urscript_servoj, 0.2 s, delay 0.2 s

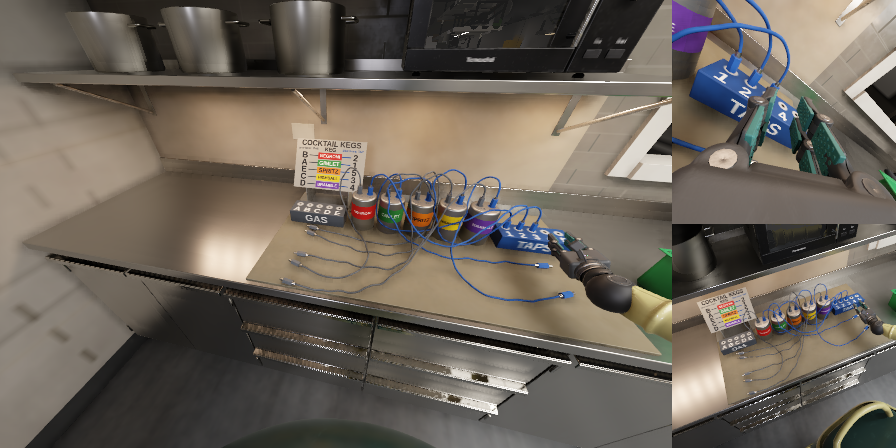R joints 148 91 17 113 -13 34 80, 769 -636 128, 97 -18 -13, -12 -92 38, 29. Torso joints 660. Base. Camera 137 9 604, 80 11 -60, 13 -99 0
servoj([2.5906, 1.5850, 0.2965, 1.9671, -0.2240, 0.5897, 1.3926])
rq_move(188)
set_torso([0.660])
set_base([0.000, 0.000, 0.0000])

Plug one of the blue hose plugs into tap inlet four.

servoj([2.4781, 1.6687, 0.5400, 2.0347, 0.2289, 0.6577, 0.6677])
set_base([0.000, 0.000, -0.0002])
